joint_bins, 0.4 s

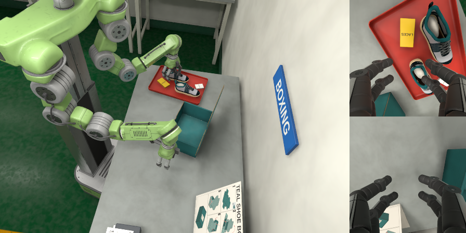R joints -12 -10 66 56 58 -145 -21, 498 -111 971, 0 0 -100, -1 100 0, 50, tips 18 -37 147, 18 28 147, -18 29 147, -18 -28 147. L joints 53 -29 57 87 62 -149 -105, 277 456 933, 2 0 -100, 38 92 1, 60, tips 18 40 147, 18 -36 147, -18 -36 147, -18 37 147. Torso joints 787. Base. Camera 667 -595 2014, -18 57 -80, 92 39 7

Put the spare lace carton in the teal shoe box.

128 128 128 128 128 128 128 64 128 132 128 128 126 128 128 126 128 128 129 128 136 125 124 135 127 129 114 116 128 129 128 128 118 129 128 117 129 128 139 129 128 128 128 128
